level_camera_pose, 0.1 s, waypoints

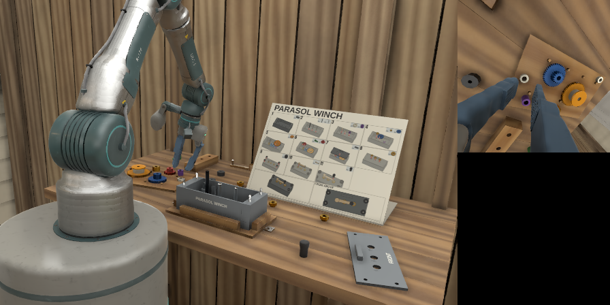R -153 403 1282, -26 97 6, -94 -26 20, 29. Base. Camera 465, 1 27 96, 100 -4 0
R462601570474597506406474520029 B500500500

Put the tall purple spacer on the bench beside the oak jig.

R462602570474597505405474516029
